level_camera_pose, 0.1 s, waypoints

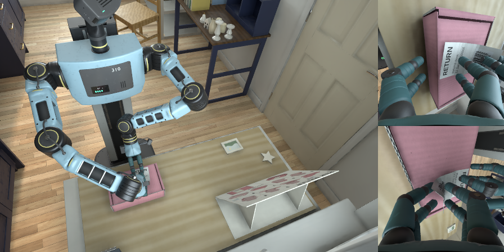R -133 937 439, 4 88 48, -26 -46 85, 14, tips 19 -16 131, 19 14 131, -19 15 131, -19 -15 131. L -162 961 530, 17 88 -44, 30 -47 -83, 60, tips 19 38 131, 19 -38 131, -19 -38 131, -19 38 131. Base. Camera 1051, 6 77 63, 100 -8 0
R467734360504588548474454585014t500500500i500500500m500500500r500500500 L459740382517588456530453417060t500500500i500500500m500500500r500500500 B500500500

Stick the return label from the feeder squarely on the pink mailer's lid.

R467734360503587548473454585014t499501500 L459740382516589457530454417061
